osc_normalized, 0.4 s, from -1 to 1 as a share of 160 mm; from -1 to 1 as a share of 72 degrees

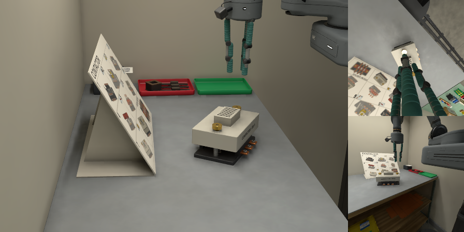R 422 138 1061, 0 0 -100, -99 14 0, 36. Base. Camera 722 1446 1427, -9 -93 -36, -100 9 1

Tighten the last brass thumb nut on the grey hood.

done
